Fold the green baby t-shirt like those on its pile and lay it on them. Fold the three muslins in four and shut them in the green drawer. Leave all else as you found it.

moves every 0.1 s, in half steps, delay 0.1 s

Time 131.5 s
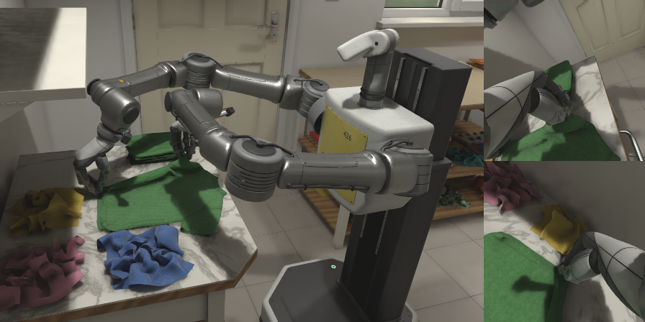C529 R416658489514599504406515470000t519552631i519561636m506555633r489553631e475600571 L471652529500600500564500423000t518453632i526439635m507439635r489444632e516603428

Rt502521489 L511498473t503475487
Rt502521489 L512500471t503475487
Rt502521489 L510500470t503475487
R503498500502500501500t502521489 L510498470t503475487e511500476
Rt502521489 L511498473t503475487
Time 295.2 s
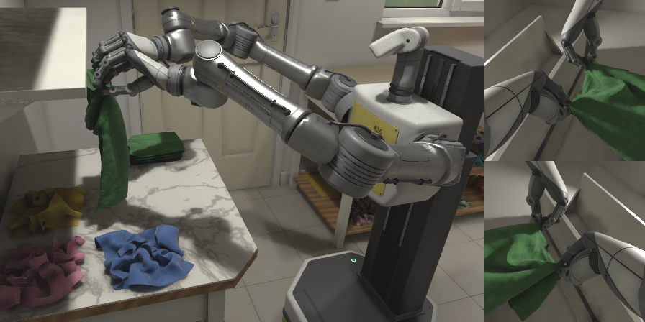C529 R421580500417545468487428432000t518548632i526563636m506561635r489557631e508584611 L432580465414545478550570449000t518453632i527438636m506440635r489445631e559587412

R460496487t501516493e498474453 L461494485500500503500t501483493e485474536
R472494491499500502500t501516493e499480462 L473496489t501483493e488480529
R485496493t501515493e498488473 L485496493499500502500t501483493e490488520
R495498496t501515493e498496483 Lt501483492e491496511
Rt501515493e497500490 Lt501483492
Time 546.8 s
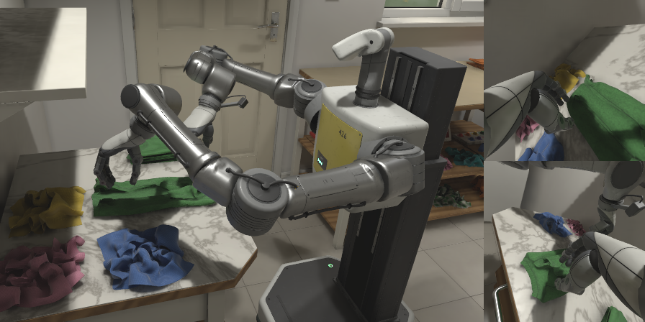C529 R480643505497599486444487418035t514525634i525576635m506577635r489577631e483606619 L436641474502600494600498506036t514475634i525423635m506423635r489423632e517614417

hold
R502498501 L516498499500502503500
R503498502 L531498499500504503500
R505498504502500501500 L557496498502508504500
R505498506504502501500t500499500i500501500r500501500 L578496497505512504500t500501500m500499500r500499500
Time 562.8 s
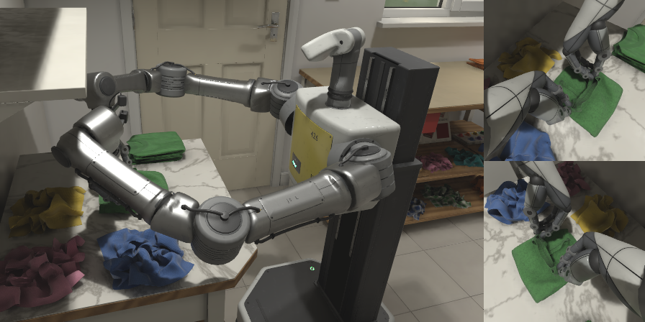C529 R433649499559579515447552433000t518549632i525558634m506561635r489555632e453613585 L440649471556580523583449477000t518453633i525439636m506445633r489445632e500624407

R485508496504502495500t501512495 L482508497499498494500t501486494
R485508496504502495500t500512495 L485508496501498496500t501486494
R490506497t500512495 L490504497500500497500t501486494
R494504498t501512495 L494504498500500497500t501486494
R498500499503500500500t501512495 L497500500t501486494
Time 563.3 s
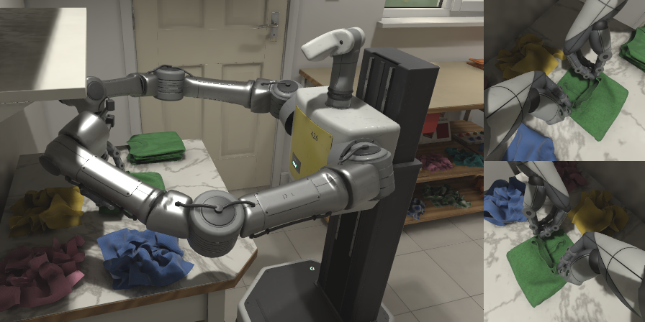C529 R429651498563576516448556435000t519549632i525558634m506561635r489555632e452614580 L436651470560576524580444478000t518453633i525439636m506445633r489445632e498624411

R500500500t501512495 L500500500t501486494
R501498498500500500500t501512495 Lt501486494
Rt501512495 Lt501486494
Rt501512495 Lt501486494
Rt501512495 Lt501486494
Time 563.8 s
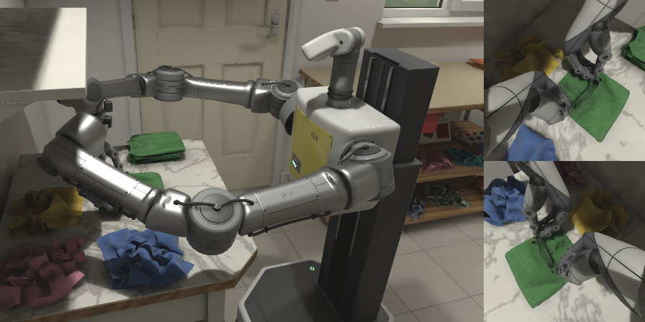C529 R428652497563576516449556436000t519549632i525558634m506561635r489555632e452614579 L435652470560576523580444478000t518453633i525439636m506445633r489445632e497623412

Rt501512495 Lt501486494
Rt501512495 Lt501486494
Rt501512495 Lt501486494
Rt501512495 Lt501486494
Rt501512495 Lt501486494
Rt501512495 Lt501486494
Rt501512495 Lt501486494
Rt501512495 Lt501486494
Rt501512495 Lt501486494
Rt501512495 Lt501486494
Rt501512495 L501498498t501486494
R500498500t501512495 Lt501486494
R496500499t501512495 L496500499500498500500t501486494
R490500500502502501500t501512495 L490500500t501486494
R487502500t501512495 L486502499498498499500t501486494
R483502499502502501500t501512495 L486502499498498499500t501486494
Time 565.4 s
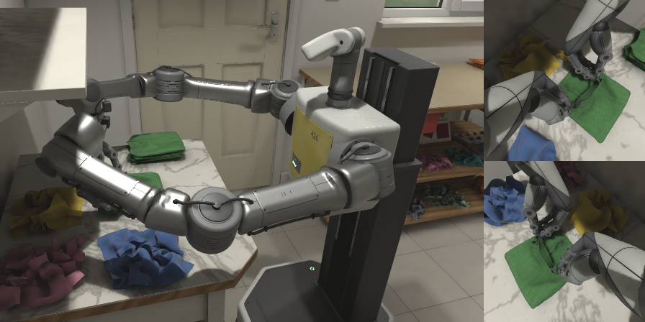C529 R427652497563576516448557436000t519549632i525558634m506561635r489555632e451614579 L434652470560576524580443479000t518453633i525439636m506445633r489445632e497623413

R480502500503504500500t501512495 L483502499497496500500t501486494
R480502500504504501500t501512495 L481502498497496500500t501486494
R483502499t501512495i498491497 L481502498t501486494
R483502499503502502500t501512495 L484502498497498500500t501486494
R486500499t501512495 L488500499497498500500t501486494
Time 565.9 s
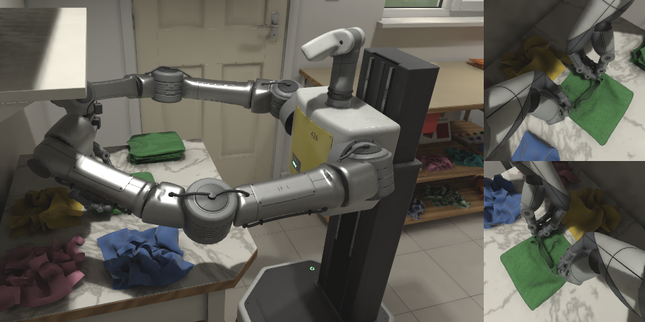C529 R422653497563576517447558438000t519549632i525558634m506561635r489555632e451613575 L429653470561576524580442482000t518453633i525439636m506445633r489445632e495621418

R492500501t501512495 L493498500t501486494
R497498500t501512495 L497500500t501486494
Rt501512495 L500500500t501486494
Rt501512495 Lt501486494
Rt501512495 Lt501486494
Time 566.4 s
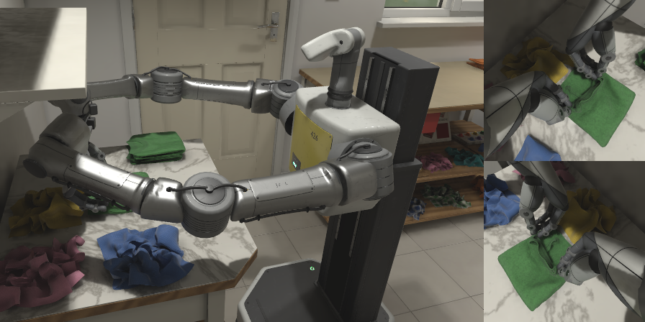C529 R419653497563576517446558440000t518549632i524558635m506561635r489555632e451613573 L426653470560576524580442483000t518453633i525439636m506445633r489445632e494620421

Rt501512495 Lt501486494
Rt501512495 Lt501486494
Rt501512495 Lt501486494
R503498500499500504500t501512495 L503496500499500502500t501486494
R504494501498500506500t501512495 L504494501498500506500t501486494
R507488500495500514500t501512495 L507488500496500515500t501486494
R507484500491500521500t501512495 L508484499494500521500t501486494
R509480502491500528500t501512495 L510480500491500528500t501486494
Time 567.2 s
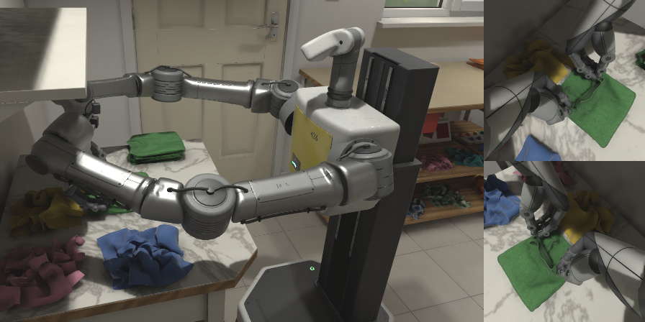C529 R419652497557581515442553438000t518549632i524558635m506561635r489555632e452612578 L427652470555581522584447484000t518453633i525439636m506445633r489445632e495619416

R510478503491502531500t501512495 L510478503488500531500t501486494
R510478503489502534500t501512495 L510476503490500533500t501486494
R510478503489500534500t501512495 L510476503490500533500t501486494
R510478503489500534500t501512495 L510478503489500534500t501486494e516500469
R510478500487500533500t501512495 L510480503489500534500t501486494
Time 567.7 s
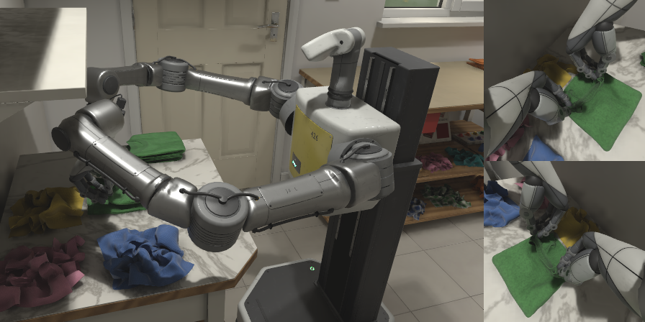C529 R420648498532595507430528435000t519549632i524558635m506561635r489555632e454607591 L427648470530594514595471488000t518453633i525439636m506445633r489445632e501617406

R512480501490500530500t501512495 L512480501490500530500t501486494
R509484502491500526500t501512495 L510482503492500527500t501486494
R507486500493500520500t501512495 L507486500494500521500t501486494
R504492501496500512500t501512495m500494497 L506492499496500512500t501486494
R503496500500500507500t501512495 L503496500498500506500t501486494
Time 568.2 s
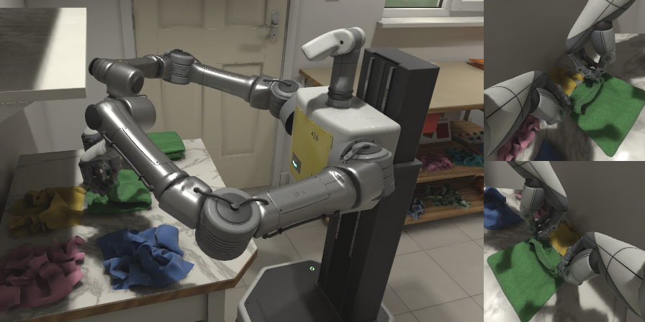C529 R421644498510599499426507434000t519549632i524558635m506561635r489555632e457605598 L428644471508600506599493490000t518453633i525439636m506445633r489445632e504616401

R503498500t501512495 Lt501486494
Rt501512495 Lt501486494
Rt501512495 Lt501486494
Rt501512495 Lt501486494
Rt501512495 Lt501486494
Rt501512495 Lt501486494
Rt501512495 Lt501486494
Rt501512495 Lt501486494
Rt501512495 Lt501486494
Rt501512495 Lt501486494
Rt501512495 Lt501486494
Rt501512495 Lt501486494
Rt501512495 Lt501486494
Rt501512495 Lt501486494
Rt501512495 Lt501486494
Rt501512495 Lt501486494
Rt501512495 Lt501486494
Rt501512495 Lt501486494
Rt501512495 Lt501486494
Rt501512495 Lt501486494
Rt501512495 Lt501486494
Rt501512495 Lt501486494
Rt501512495 Lt501486494
Rt501512495 Lt501486494
Rt501512495 Lt501486494
Rt501512495 Lt501486494
Rt501512495 Lt501486494
Rt501512495 Lt501486494
Rt501512495 Lt501486494
Rt501512495 Lt501486494
Rt501512495 Lt501486494
Rt501512495 Lt501486494
Rt501512495 Lt501486494
Rt501512495 Lt501486494
Rt501512495 Lt501486494
Rt501512495 Lt501486494
Rt501512495 Lt501486494
Rt501512495 Lt501486494
Rt501512495 Lt501486494
Rt501512495 Lt501486494
Rt501512495 Lt501486494
Rt501512495 Lt501486494
R501500498501500498500t501512495 L501500498501500498500t501486494
R498504499501500496500t501512495 L500504497501500496500t501486494
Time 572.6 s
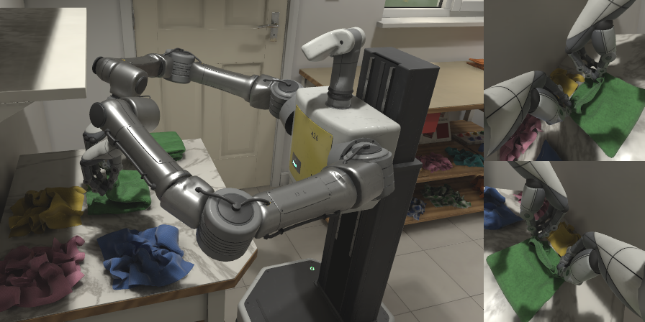C529 R421644498507600499425504434000t519549632i524558635m507561635r489555632e457605599 L428644471505600505599495490000t518453632i525439636m506445633r489445632e504616400

R497508498502500491500t501512495 L497510498502500491500t501486494
R494514498505500486500t501512495 L492514497503500487500t501486494
R491518496508500483500t501512495 L491518496506500482500t501486494
R488518496507500480500t501512495 L491520496507498480500t501486494
R490518497506500479500t501512495 L490520497507498480500t501486494
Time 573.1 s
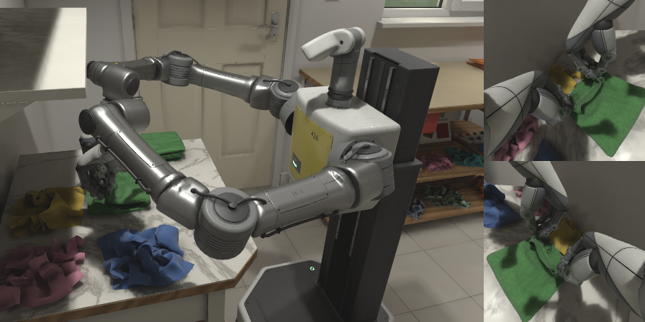C529 R420647498516599502426513434000t519549632i524558635m507561635r489555632e456607595 L427647470515599508599486490000t518453633i525439636m506445633r489445632e503617403

R490516497507502480500t501512495 L490516497506500479500t501486494
R491516496507502480500t501512495 L491514496506500479500t501486494
R491514496507500480500t501512495 L492514494506498479500t501486494
R492512497507500480500t501512495 L492514497506498482500t501486494
R492510497507500480500t501512495 L492510497506500482500t501486494
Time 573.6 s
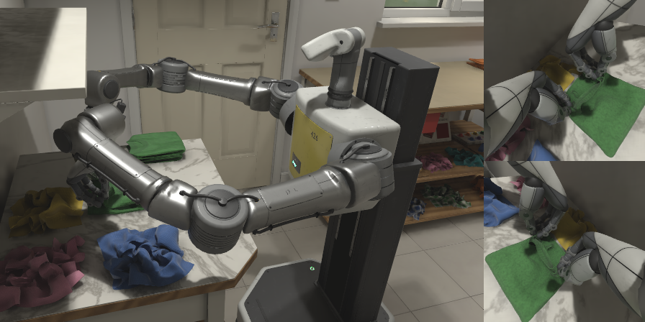C529 R417652497535594508430531436000t519549632i524558635m507561635r489555632e453610587 L425652469533593514594468489000t518453633i525439636m506445633r489445632e499619409

R494508498505500484500t501512495 L494508498505500484500t501486494
R495506496504500488500t501512495 L495506496504500485500t501486495i498512496m500501500
R497502498504502495500t500507497i499494497m500496498r500502500 L498504499501498496500t500491497i498509497m500499501r500498500
R500500497500502503500t499498500i500499499m500499499r500505500 L498500499498498503500t499500500i499504499m500496502r500495500
R501500498500502507500t498488502i501506500m500504500r500508499 L498498499498498506500t498510502i499497500m500491502r500490500
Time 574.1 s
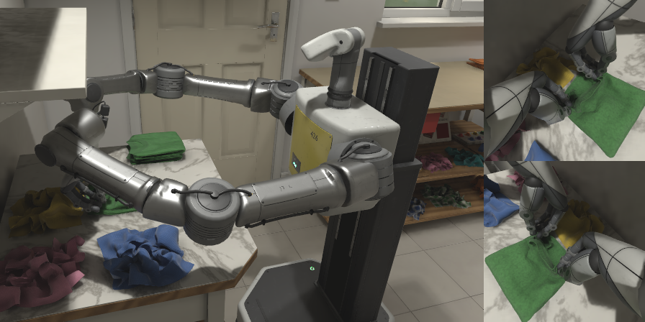C529 R415654496547588512435543438000t518549632i524558635m507561635r489556632e452611580 L423654469545588518589457488000t518453633i526439636m506444633r489445632e496619415

R498500499498502509500t498490503i501504501m500501500r500505500 L498498499498498506500t499507501i499501499m501496501r500495500
R496500499498502509500t498487502i500507501m500504500r500506500 L500502497497498508500t498510501i500496499m500495500r500495500
R497500498497502510500t499495501i500503501 L498502496494498511500t500503500i500499500m500499500r500499500
R497502498495502516500t499495500i500505500m500505500r500506500 L495500496492498517500t499504500i500495500m500496500r500496500
R492502497495504524500t500500499i500501500m500501501r500501500 L492500497490498523500t500501500i500498500r500498500
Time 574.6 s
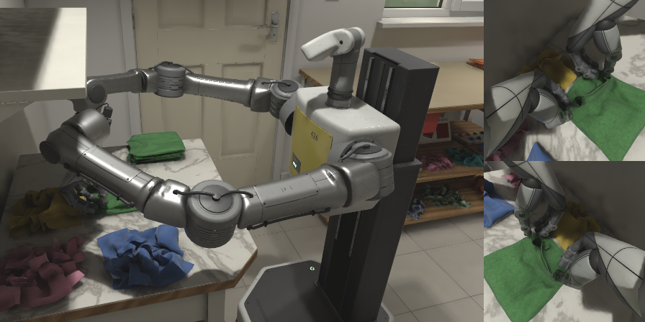C529 R414654496540591510431537438013t516535634i525565636m507565635r489565631e452611582 L422655469539591516592462491010t516463634i525437635m506437635r489436632e497619413

R490500497493504525500t500497500i500503500m500504501r500504500 L490500497491496526500t499505500i500495500m500495500r500495500
R488498493493504525500i500503500m500503500e503494515 L486500495492496524500i500496500m500495500r500495500
R480500493496504522500e502494507 L482500494493496520500
R476498492495506519500i500501500m500501500e500492497 L477498490494494518500m500499500r500499500
R482496491495504516500t500498500i500501500m500501500r500501500e500498497 L480496493494494518500t500501500i500499500m500499500r500499500
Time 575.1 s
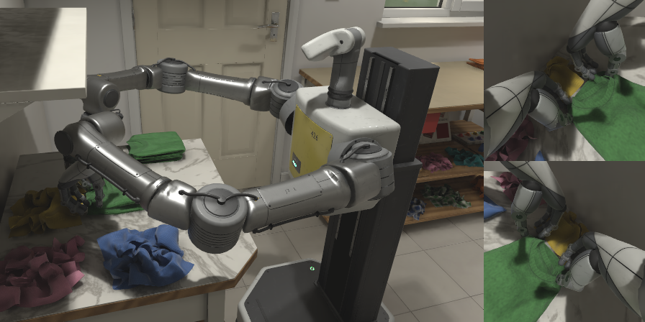C529 R410655495521598504423519439020t516533634i525569635m507569635r489570631e453609587 L417655467520598509598481497021t516468634i525431635m506431635r489430632e499619409

R491490496495504516500 L491490496494496518500t500502500i500498500m500498500r500498500
R500480500495502519500t500497500i500502500m500502500r500502500 L501478498494498518500t500503500i500497500
R509466502494502518500t500499500i500501500m500501500r500501500 L509466502494500518500
R513456503495500516500t500497500i500503500m500503500r500503500 L512458504495500516500t500502500i500498500m500498500r500498500
R515456504495500514500t500499500i500501500m500501500r500501500 L515456504495500514500t500502500i500498500
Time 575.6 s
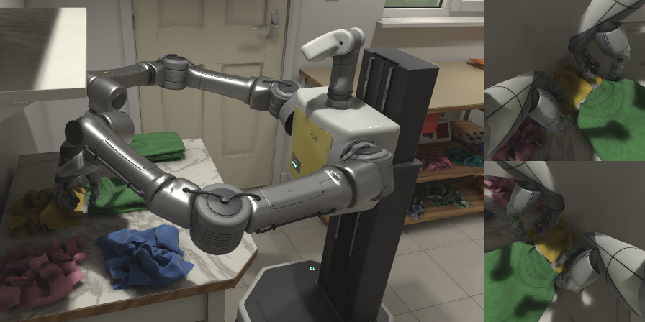C529 R406652494506600499419504441025t515530634i525571636m507571635r489572631e454606591 L414652466504600504600496500026t515470634i525428635m506428635r489428632e501616406

R513464503497500510500t500498500i500502500m500502500r500502500 L513464503497500508500m500498500
R510476503498500506500 L510476503498500506500
R506488502 L506488502
hold
hold
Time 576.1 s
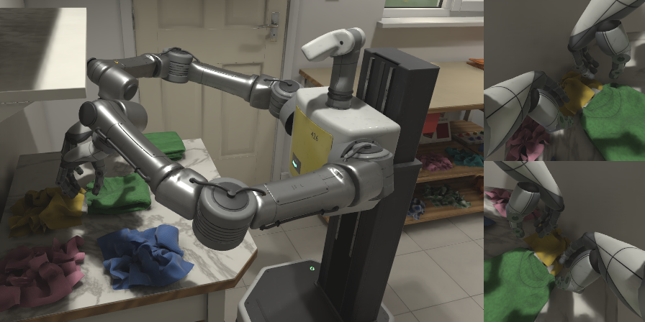C529 R408644494498600496419496441029t515528634i525573636m507573635r489574631e456603594 L416645467496600501600504500030t515472634i525426635m506426635r489426632e502612404

hold
B496498500
B485493500
R504496501 B471485500
B460480500
B456478500
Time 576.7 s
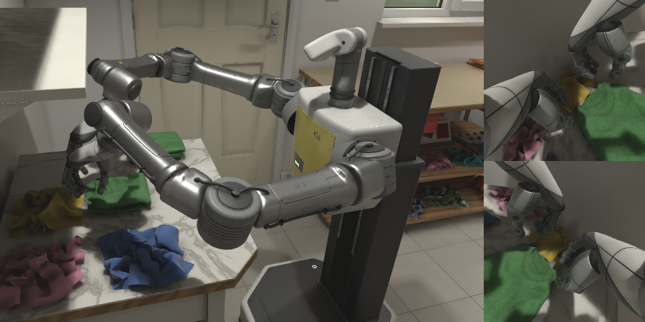C529 R412645498498600497419497441029t515528634i525573636m507573635r489574631e461602599 L420645470497600502600503500030t515472634i525426635m506426635r489426632e507612408

B462481499
B474487499
hold
hold
hold
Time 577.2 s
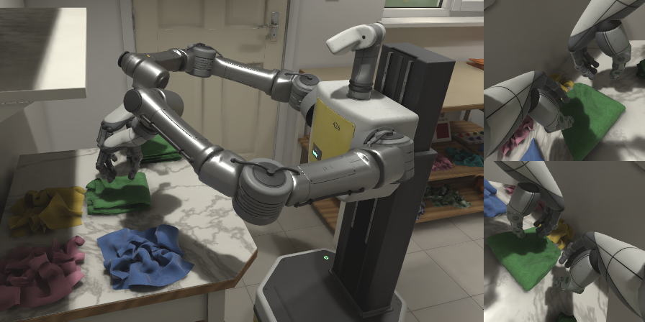C529 R426644512498600496419496441029t515528634i525573636m507573635r489574631e473603611 L433644485496600501600504500030t515472634i525426635m506426635r489426632e519613421

hold
hold
hold
hold
hold
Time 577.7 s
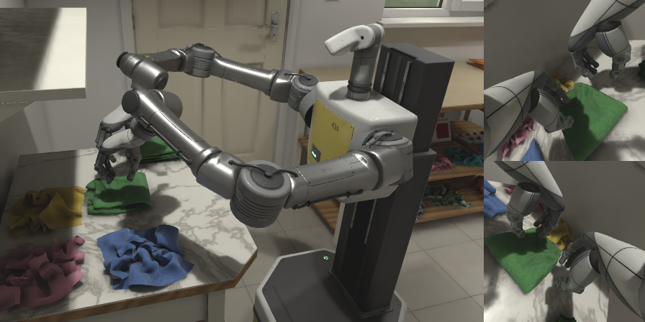C529 R426644512498600496419496441029t515528634i525573636m507573635r489574631e473603611 L433644484496600501600504500030t515472634i525426635m506426635r489426632e519612421

hold
hold
R507498500 L508500499
R511502499499500502500t500499500i500501500m500501500r500501500 L512502497500500503500t500501500i500499500m500499500r500498500
R520506497498500503500 L521506496499498504500
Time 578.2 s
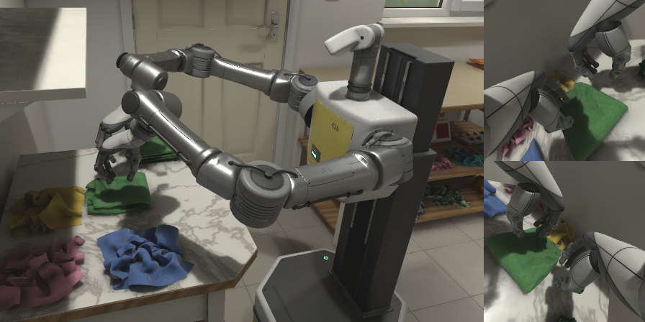C529 R426645511498600496419496441029t515528634i525573636m507573635r489574631e473603611 L433645484496600501600504500030t515472634i525426635m506426635r489426632e519612421

R528508496498502506500 L529508495499498504500t500502500i500498500m500498500r500498500
R535510497498502506500t500498500i500502500m500502500r500502500 L539510492500498507500
R539512495498502506500t500499500i500501500m500501500r500501500 L544512491500498507500t500502500i500498500m500498500r500498500
R539514495498502506500t500497500i500503500m500503500r500503500 L546514492500498507500t500502500
R539516495495502506500t500499500i500501500m500501500r500501500 L544514491500498507500t500502500i500498500m500498500r500498500
